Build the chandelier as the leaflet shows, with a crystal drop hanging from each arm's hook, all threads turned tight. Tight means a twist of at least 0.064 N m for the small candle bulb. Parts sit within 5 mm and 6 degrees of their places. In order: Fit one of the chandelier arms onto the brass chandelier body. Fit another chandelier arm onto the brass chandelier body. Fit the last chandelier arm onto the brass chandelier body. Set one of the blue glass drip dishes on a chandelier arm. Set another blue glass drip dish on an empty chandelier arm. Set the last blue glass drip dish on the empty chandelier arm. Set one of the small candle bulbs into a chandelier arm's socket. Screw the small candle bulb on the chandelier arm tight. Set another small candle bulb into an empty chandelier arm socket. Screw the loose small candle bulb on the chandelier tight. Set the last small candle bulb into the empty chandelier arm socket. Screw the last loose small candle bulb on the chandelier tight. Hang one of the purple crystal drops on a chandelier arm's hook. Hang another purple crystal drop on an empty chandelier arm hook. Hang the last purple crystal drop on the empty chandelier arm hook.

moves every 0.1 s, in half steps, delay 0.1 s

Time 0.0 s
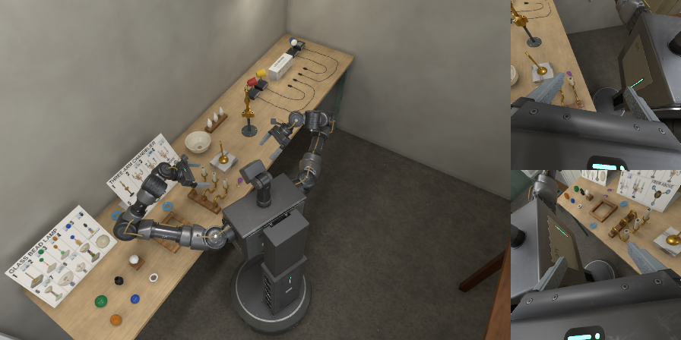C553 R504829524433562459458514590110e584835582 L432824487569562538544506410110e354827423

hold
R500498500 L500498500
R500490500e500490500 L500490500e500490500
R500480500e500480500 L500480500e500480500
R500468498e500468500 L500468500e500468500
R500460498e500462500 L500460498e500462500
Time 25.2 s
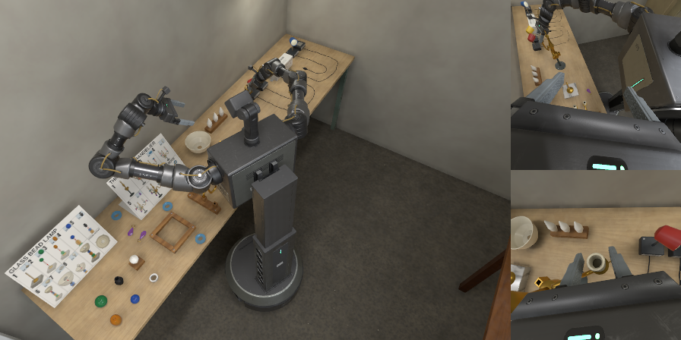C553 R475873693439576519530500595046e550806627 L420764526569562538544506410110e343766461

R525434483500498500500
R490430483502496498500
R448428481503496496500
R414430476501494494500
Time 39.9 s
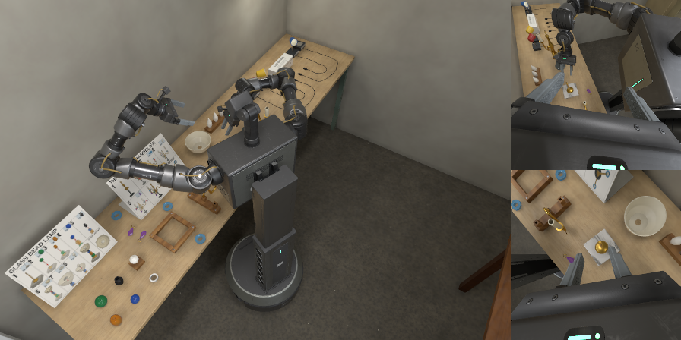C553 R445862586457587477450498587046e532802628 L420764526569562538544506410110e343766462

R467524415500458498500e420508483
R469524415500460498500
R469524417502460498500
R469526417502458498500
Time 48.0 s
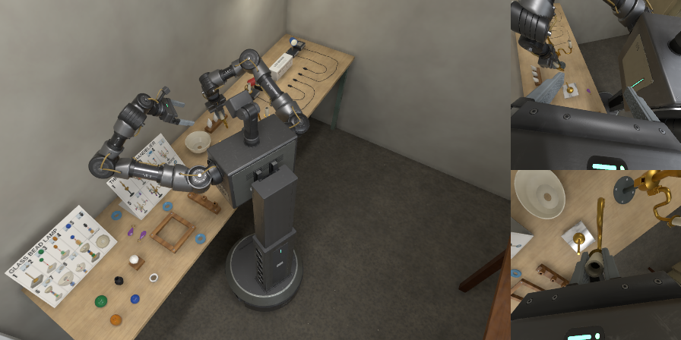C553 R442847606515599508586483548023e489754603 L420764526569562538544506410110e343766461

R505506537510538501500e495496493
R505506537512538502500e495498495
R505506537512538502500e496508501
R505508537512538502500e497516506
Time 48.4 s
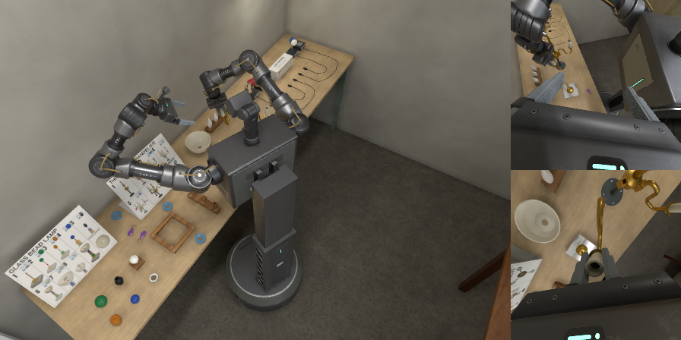C553 R443849614517598510596481521023e488755603 L420764526569562538544506410110e343766461

R507510537514538504500e497514506
R505510537514538504500
R505508535514538504500
R506508533514538504500
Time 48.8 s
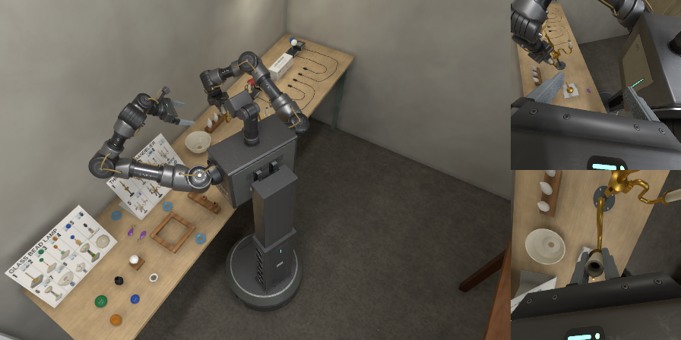C553 R444851621518597514598482493023e488758604 L420764526569562538544506410110e343766461

R506508533514538504500
R506508533514538504500
R505508535514536504500
R504508533512534504500e488510496
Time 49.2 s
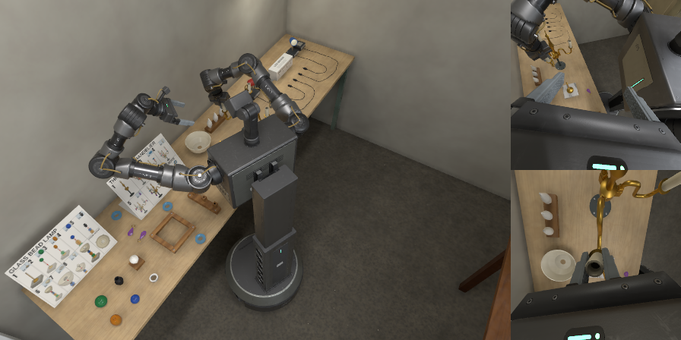C553 R446853628520596518593487466023e487762605 L420764526569562538544506410110e343766461

R504508529512532504500e483502490
R504506527512528502500
R505504525512526502500
R503506523510526503500
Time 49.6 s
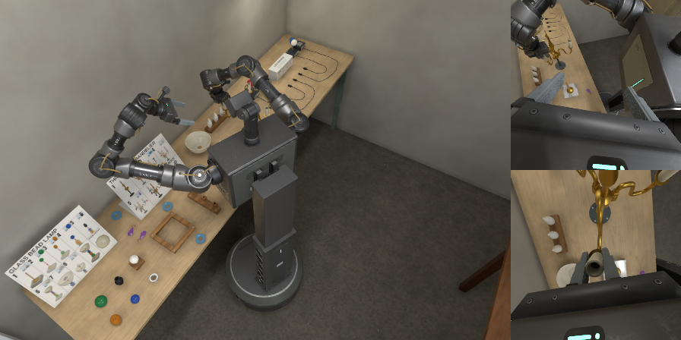C553 R446854635523595521583492445023e485763604 L420764526569562538544506410110e343766461

R503508523508524503500
R505508523506520501500
R504512519506518501500
R502520514506514501500
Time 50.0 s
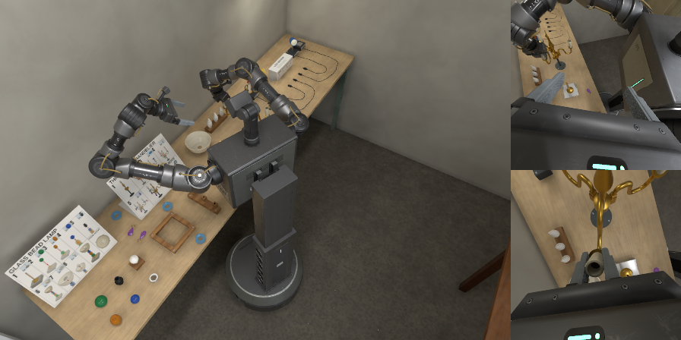C553 R447856639525594522573497431023e483767604 L420764526569562538544506410110e343766461

R503526510506510501500
R501528506504506501500
R502526502
R500520500
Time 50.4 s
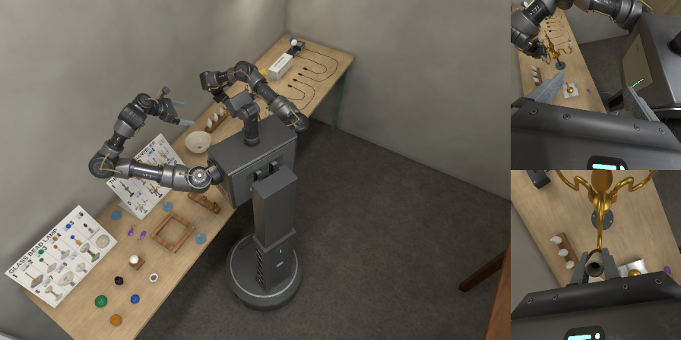C553 R447861642526594523567500426023e482771605 L420764526569562538544506410110e343766461

R502516500
hold
hold
R500498498
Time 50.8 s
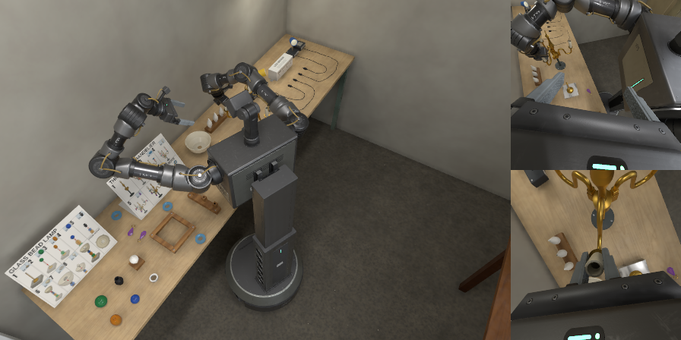C553 R447864642526594523567500426023e481774605 L420764526569562538544506410110e343766461

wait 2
R500500500
R498506498498500502500
R496510497
R496510497
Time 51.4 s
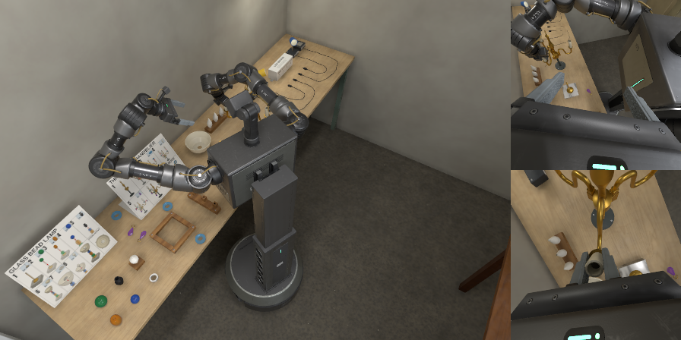C553 R447865641525594523567500426023e482775605 L420764526569562538544506410110e343766461

R498510498
R498510498
R500510500
R500510500
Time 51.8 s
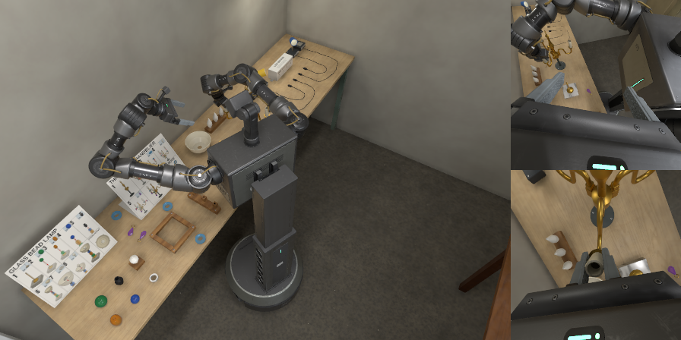C553 R447867641525594522567500426023e481776605 L420764526569562538544506410110e343766461

R500512500
R500512500
R500512498
R500512498
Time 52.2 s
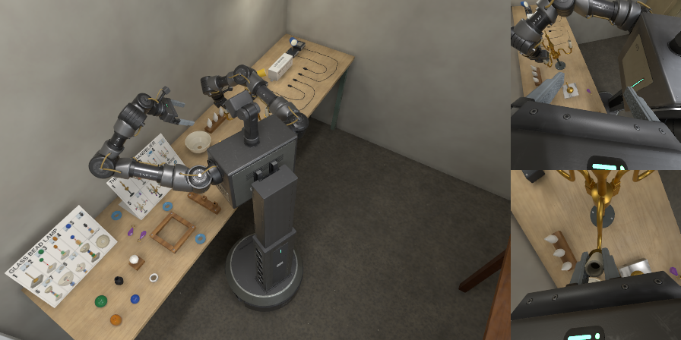C553 R447869641525594523567500426023e480778605 L420764526569562538544506410110e343766461

R500512498
R500512500
R500512500
R500512500
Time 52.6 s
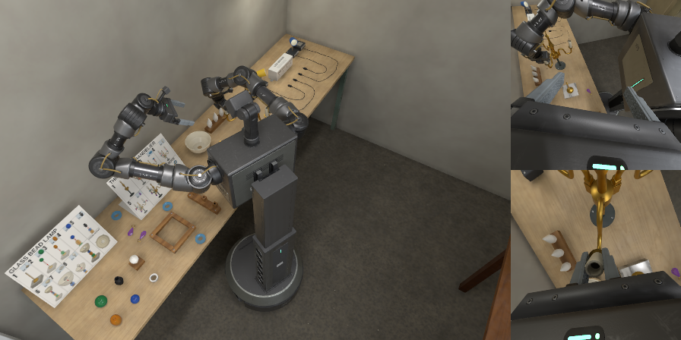C553 R447872641525594523567500426023e480780606 L420764526569562538544506410110e343766461

R500510500
hold
R500502498
hold
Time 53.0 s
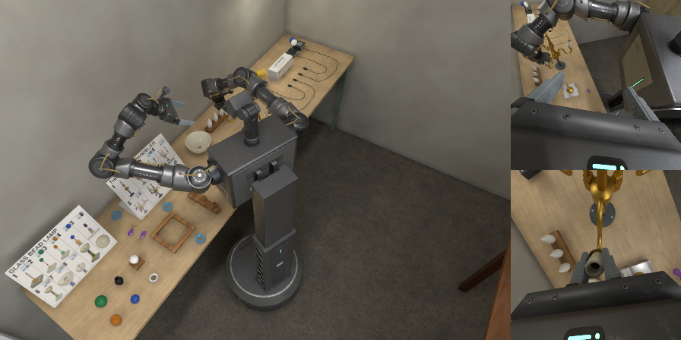C553 R447874641525594522567500426023e480781606 L420764526569562538544506410110e343766461

hold
R500498500500500502523
R500500500
hold
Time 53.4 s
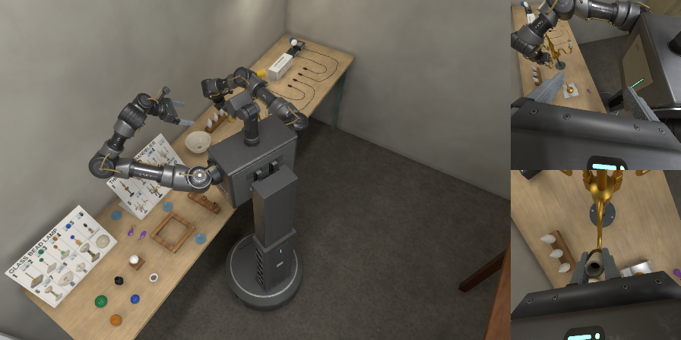C553 R447874641525594523567500426023e481781606 L420764526569562538544506410110e343766461

hold
hold
hold
hold
hold
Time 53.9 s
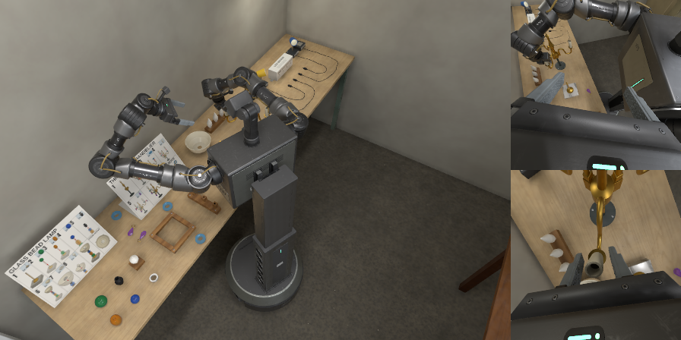C553 R447874641525594523567500426046e481781606 L420764526569562538544506410110e343766461

R497478495
R491454491
R492434485500498500500
R502432482500494498500e513442494
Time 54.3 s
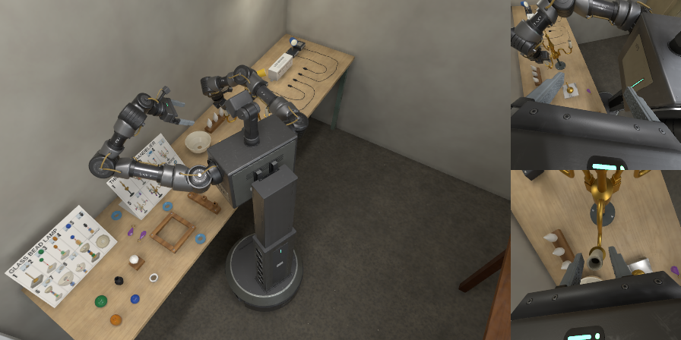C553 R446869640525594523567500426046e481778605 L420764526569562538544506410110e343766461

R537438481498484498500e544430514
R573448482496472497500
R601458484496464497500
R611464487497460495500
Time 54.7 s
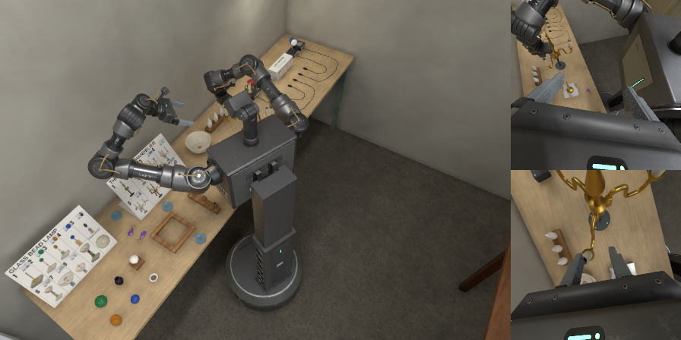C553 R457856636522594526579498439046e495761610 L420764525569562538544506410110e343766461

R614472493499460496500
R610478505503460496500e614456526
R606486521508460497500
R604492536514462498500
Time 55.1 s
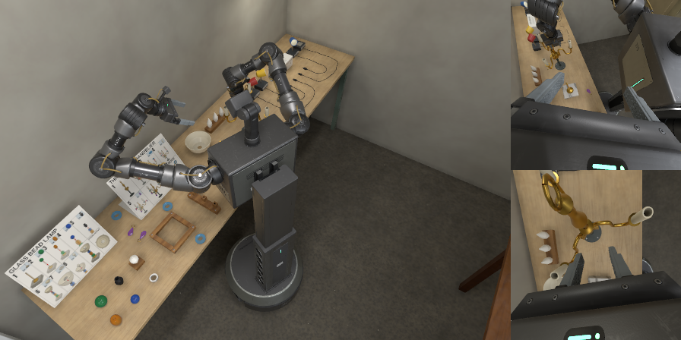C553 R477851636517593532591497460046e513754615 L421764526569562538544506410110e343766461

R602502552518464498500
R598508564522466499500
R594510567522466499500e632540522
R590510567524466501500e649562518
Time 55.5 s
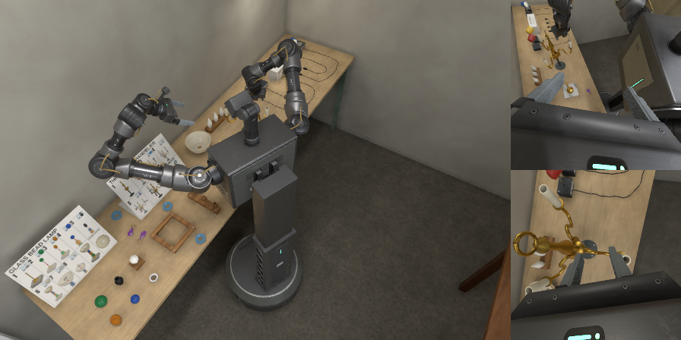C553 R497852647507588547599500484046e536753619 L420764526569562538544506410110e343766461

R588510565524468501500e660578508
R583510560522470501500e663588492
R568506550518476500500e642584481
R550504535514482500500e604568478
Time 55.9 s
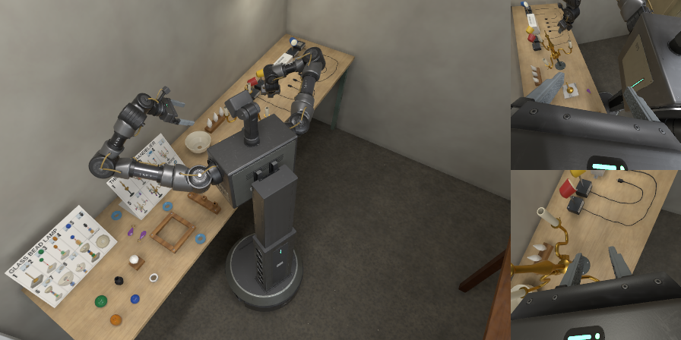C553 R513854659495580560600502506046e567768621 L420764526569562538544506410110e343766461

R526500520
hold
hold
hold
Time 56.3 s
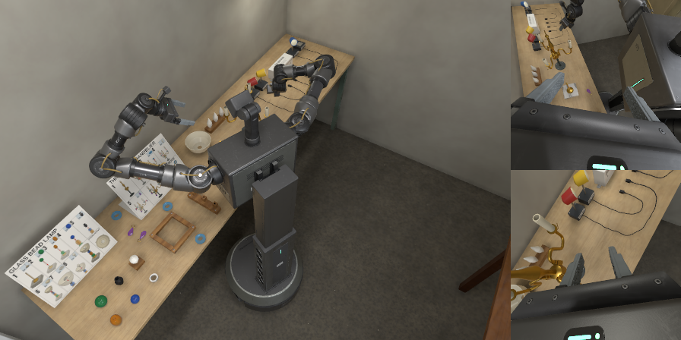C553 R519854663491577563599502512046e581776617 L421764526569562538544506410110e343766461

hold
L502500502
L496508514498494498500
L483522536497484495500
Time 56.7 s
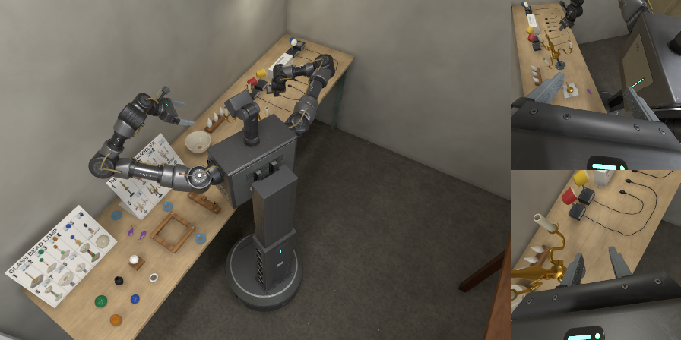C553 R518854662491577563599501512046e581776617 L420764526569562538544506410110e343766461

L464542560493472493500e497514495
L447564578491460493500e495518491
L429586591487450492500e493524491
L412612595485442492500e491534489
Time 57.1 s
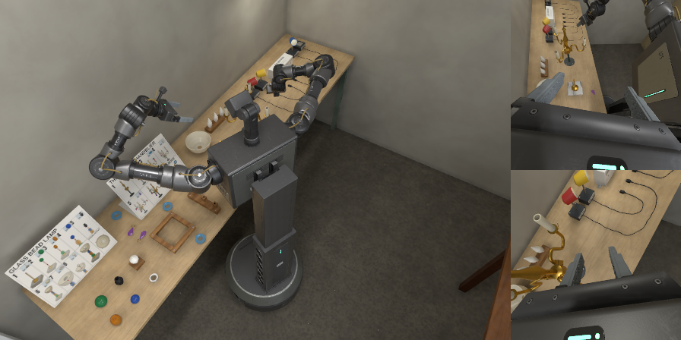C553 R518854663491577563599501512046e581776617 L413774539562561549562499422110e342769461

L395636589483434494500e490538483
L381662575482428496500e493544481
L372676551482428502500e493542479
L368686522479430505500e495542479
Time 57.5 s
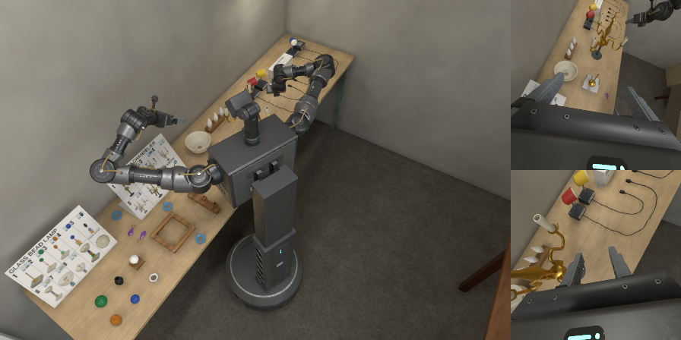C553 R518854663491577563599502512046e581776617 L392802556539566564590488457110e340776459

L372684495479432509500e495540477
L385676470480438511500e497536475
L400658452482446514500e499532478
L417632442484454514500e499528476
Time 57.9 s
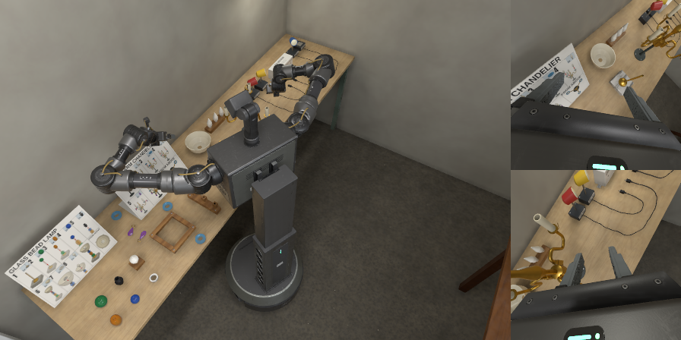C553 R518854663491577563599501512046e581776617 L365841553503578563600492505110e339786453

L435606445486464512500e500520484
L454574453490474511500
R500500500 L472544470493484507500
L490518486
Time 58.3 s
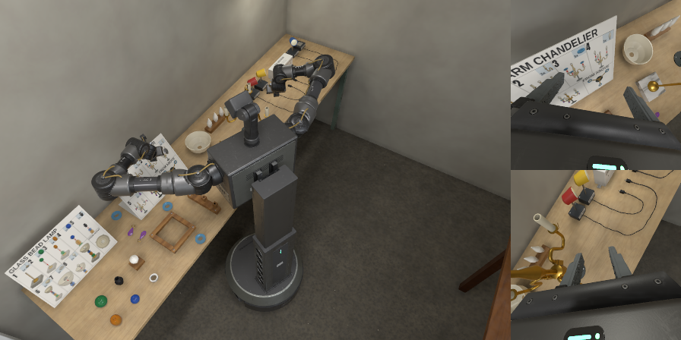C553 R518854662491577563599501512046e581777617 L355857544486582556597499525110e339790450

hold
hold
hold
hold
L512516500505502497466
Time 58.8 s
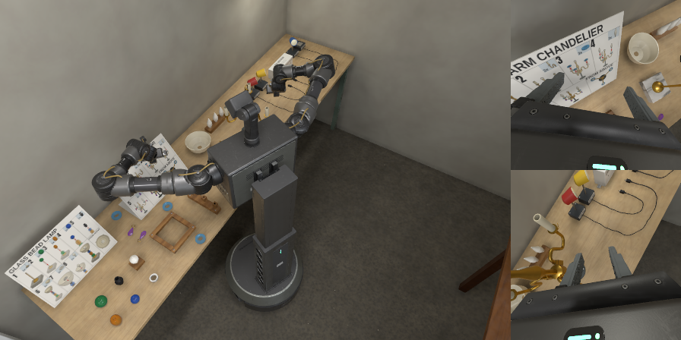C553 R518854663491577563599501512046e581777617 L355858544485582555597500525110e339790450

L528534502511506493500
L548558501518508488500
L559570500522510485500
L563584495525510483500
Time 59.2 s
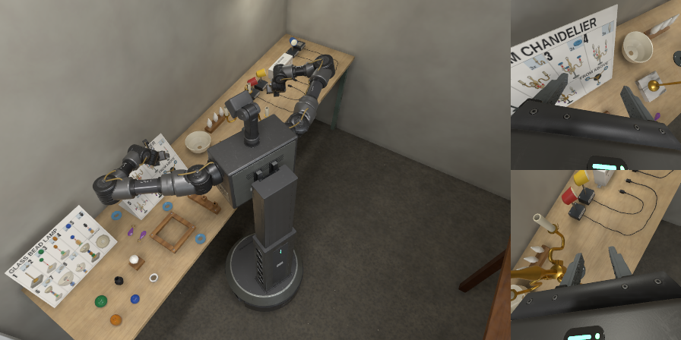C553 R518854663491577563599501512046e581777617 L361866544492578562597493521083e340799445

L558588488526506485500e514564457
L547592478522498489500e517566466
L535592466517490492500e518566470
L518590454512480500500
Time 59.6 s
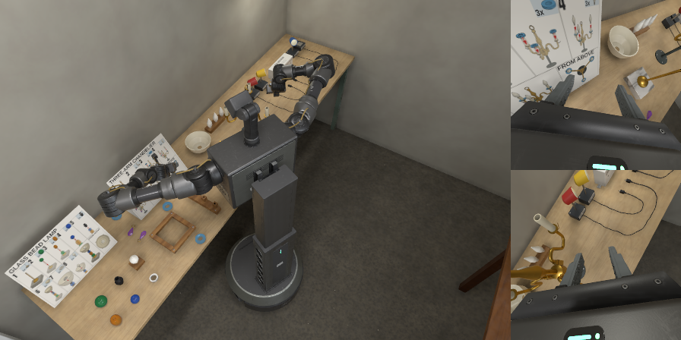C553 R518854662491577563599501512046e581776617 L371882542501569573597482517076e342809440

L504584442507472505500
L490574428503468508500
L481564415498466512500
L477552404492470513500
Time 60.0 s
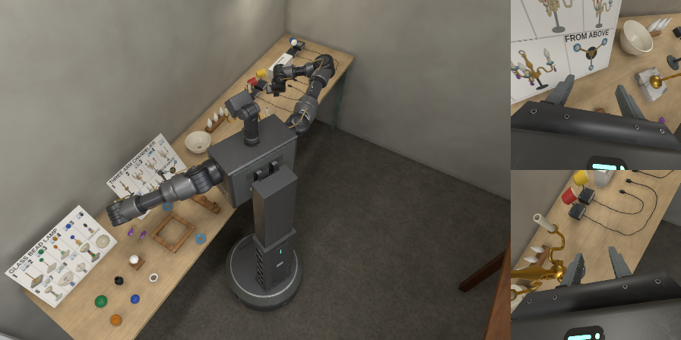C553 R518854663491577563599501512046e581776617 L373899531487565575593482532076e346822434

L478546396490474513500
L478544394488476514500
L479544400488478514500
L477556430490482511500
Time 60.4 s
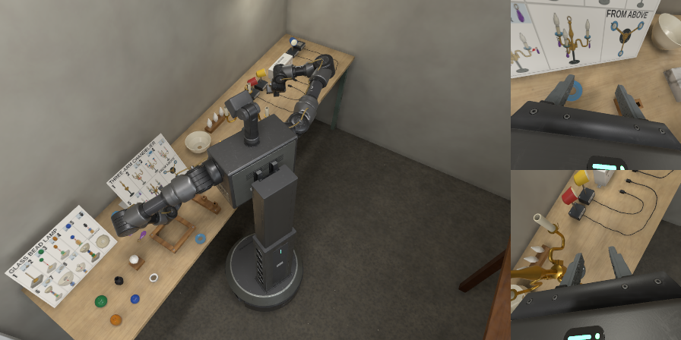C553 R518854662491577563599501512046e581776617 L368909511468567567587493550076e352828426

L475566464495488507500e512536514
L478560497497494504500
L485544510
L492524511
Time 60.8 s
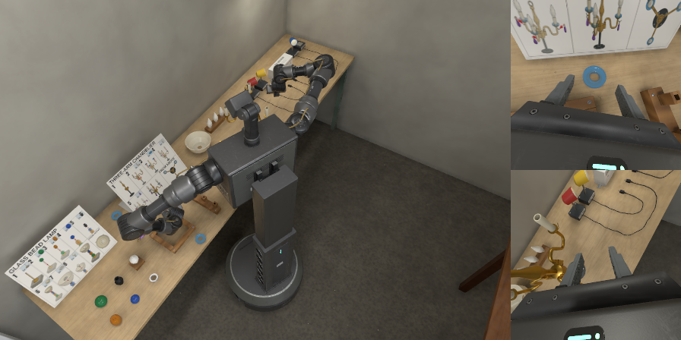C553 R518854662491577563599501512046e581776617 L364920501458568560582500557076e354835427

hold
L500500500
L500500500
hold
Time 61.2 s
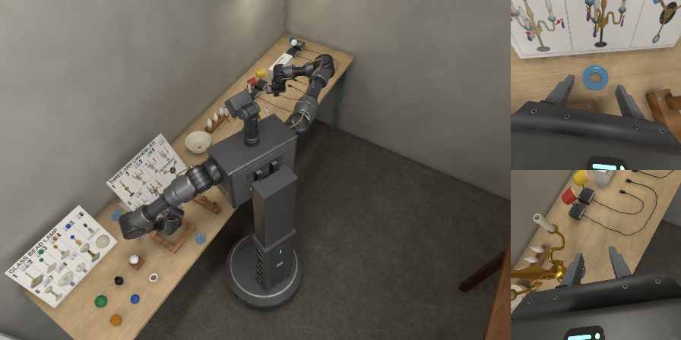C553 R518854662491577563599501512046e581776617 L363923503458568560582500557076e355837428

hold
hold
L495508509500498500500
L487516518
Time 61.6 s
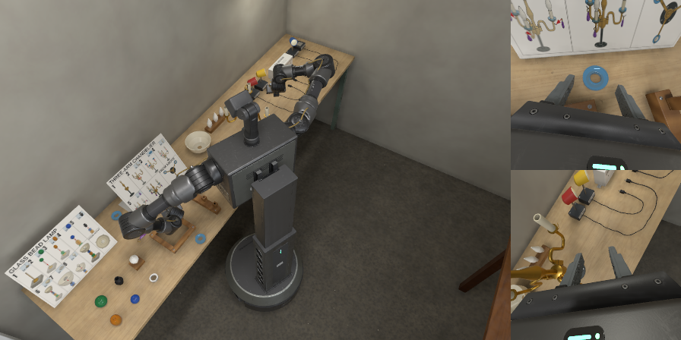C553 R518854663491577563599501512046e581776617 L363924503458568560582500557076e355837428

L482526528
L480532528
L482532526
L487524518
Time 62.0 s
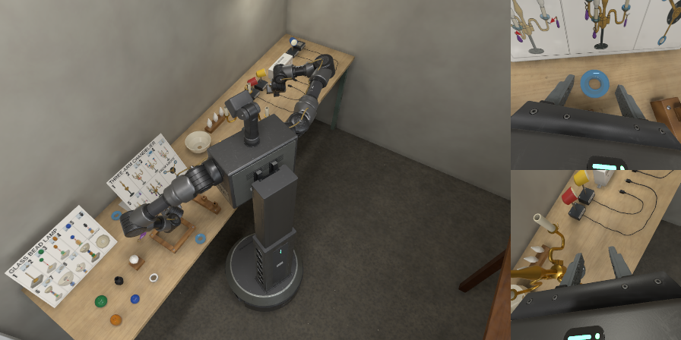C553 R518854662491577563599501512046e581776617 L360928508457568560581500558076e355839432

L495512509
L498504502
hold
L500500500500500500495
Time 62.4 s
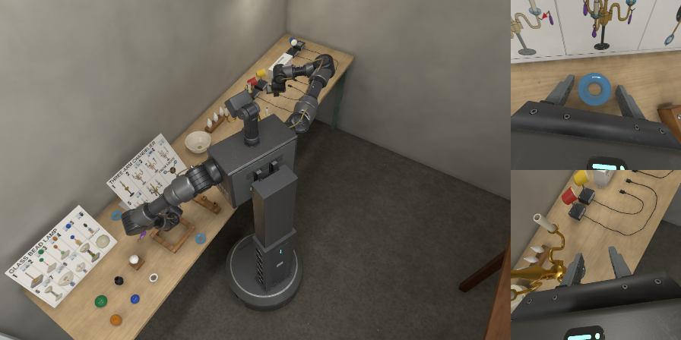C553 R518854663491577563599501512046e581776617 L358932510458568560581500558076e355841435

hold
hold
L500500498500500500495
hold
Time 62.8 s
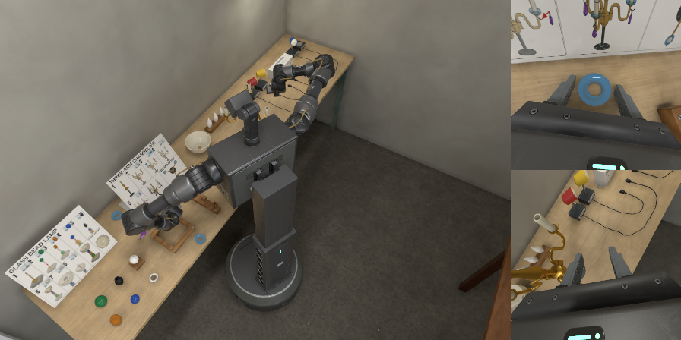C553 R518854663491577563599501512046e581776617 L358932510458568560581500558066e355841435

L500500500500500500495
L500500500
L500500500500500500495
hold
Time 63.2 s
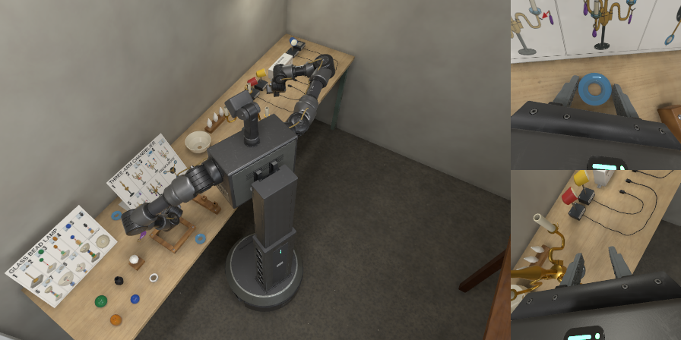C553 R518854662491577563599501512046e581776617 L358932510458568560581500558061e355841435

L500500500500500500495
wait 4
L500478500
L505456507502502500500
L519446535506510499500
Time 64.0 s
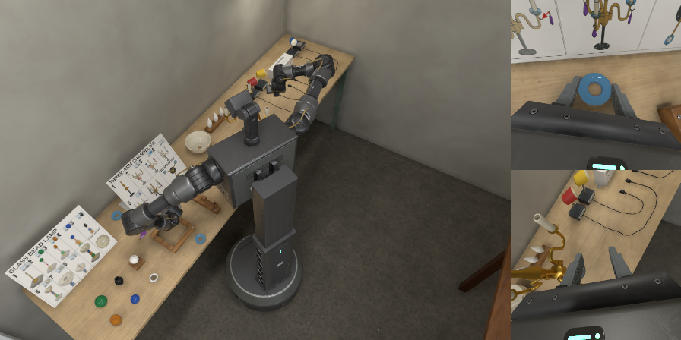C553 R518854663491577563599501512046e581776617 L358931510458568560581500558056e355840434

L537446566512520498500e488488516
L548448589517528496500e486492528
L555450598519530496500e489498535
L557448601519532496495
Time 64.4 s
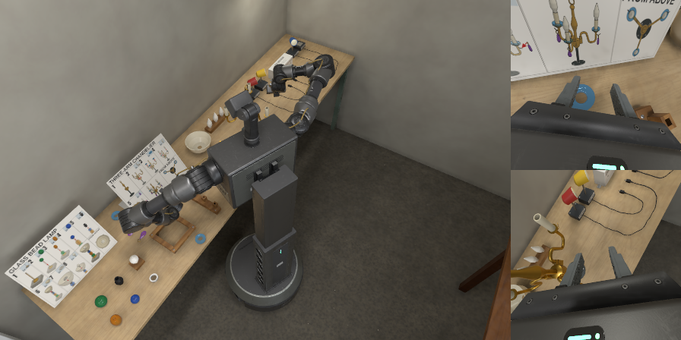C553 R518854662491577563599501512046e581776617 L365919524468563570589494546052e352837438

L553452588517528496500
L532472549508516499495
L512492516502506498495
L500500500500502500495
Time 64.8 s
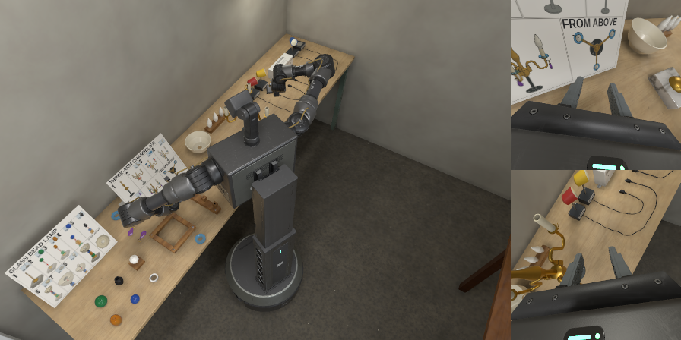C553 R518854663491577563599501512046e581776617 L374911538480557580594490531046e351837443

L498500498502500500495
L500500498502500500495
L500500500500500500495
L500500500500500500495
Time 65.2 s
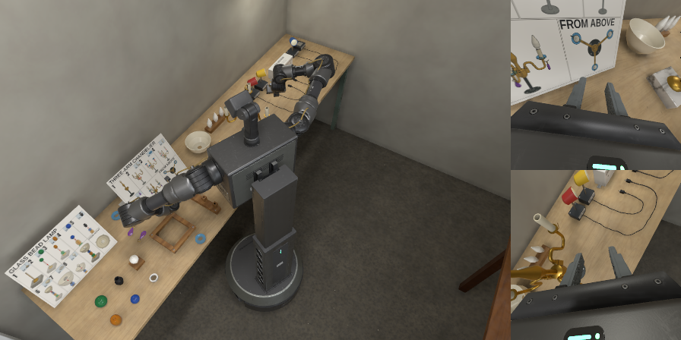C553 R518854662491577563599501512046e581776617 L374911538480557580595489531036e351837442

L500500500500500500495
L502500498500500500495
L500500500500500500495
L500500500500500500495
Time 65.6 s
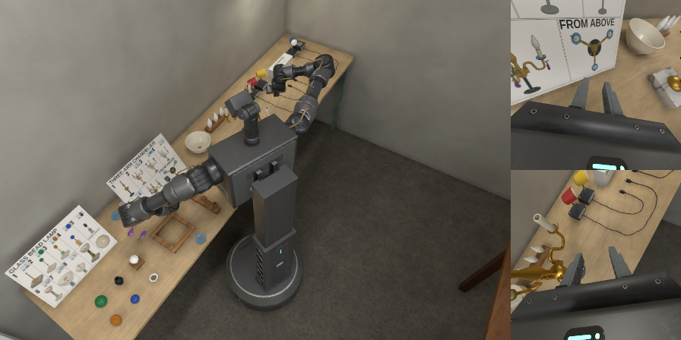C553 R518854663491577563599501512046e581776617 L374911538480557580595489531026e351837442

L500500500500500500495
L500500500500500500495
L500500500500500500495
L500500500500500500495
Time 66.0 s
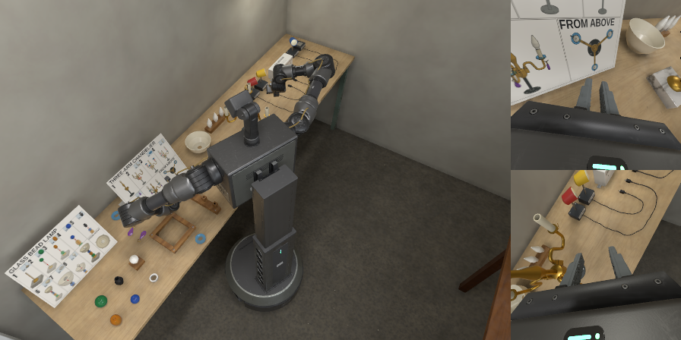C553 R518854663491577563599501512046e581776617 L374911538480557580595489531016e351837442

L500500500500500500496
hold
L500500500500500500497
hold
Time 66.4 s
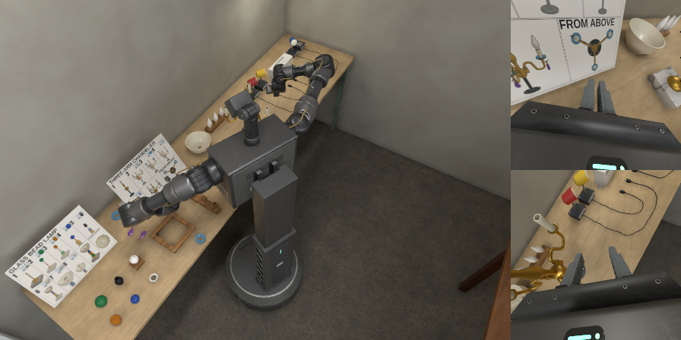C553 R518854662491577563599501512046e581776617 L374911538480557580595489531008e351837442

L499502494500498500540
L491510477496494501540
L480522455490488503540
L469534429483480504540
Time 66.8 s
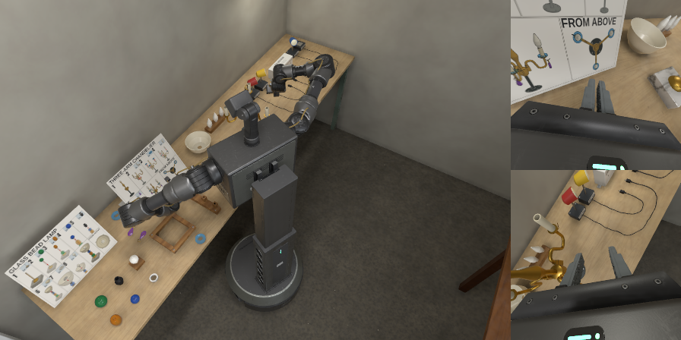C553 R518854663491577563599501512046e581776617 L373913535478558578594490533020e351837440

L466542409481474505540
L470542397481472504534
L475536400486472502500
L485526421492478501500
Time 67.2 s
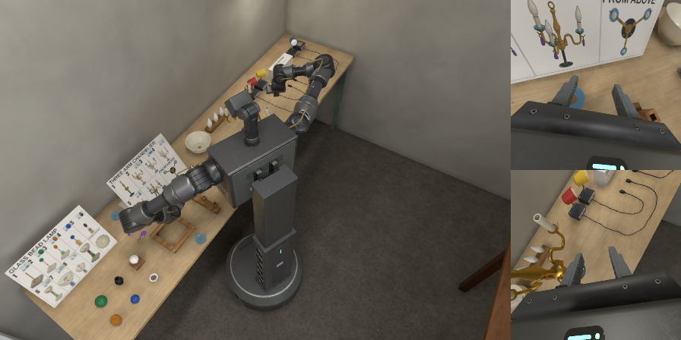C553 R518854663491577563599501512046e581776617 L367920519466565567588497548071e353838435

L491518446496484501500
L496508473
L497504492
L498502498498500500500
